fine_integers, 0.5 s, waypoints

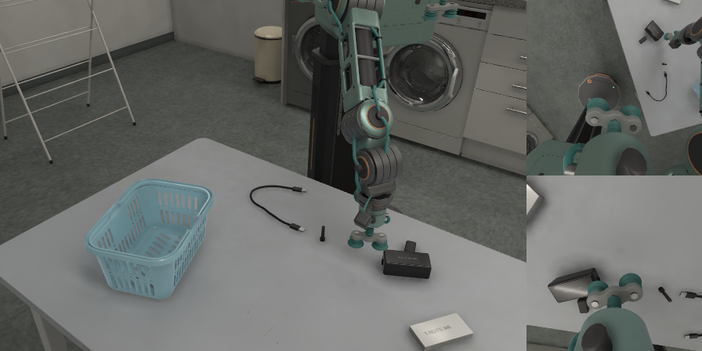R 668 -320 64, 0 1 -100, -45 -89 0, 40. L 450 -89 444, 0 0 -100, 0 -100 0, 40. Camera 1366 -754 731, -81 25 -53, 29 96 0
66808,-31950,6441,-30515,7276,73,4000,45031,-8881,44420,-31406,9,2,4000

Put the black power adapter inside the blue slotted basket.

69436,-25318,6480,-30693,6918,101,4000,45047,-8824,44422,-31414,9,0,4000
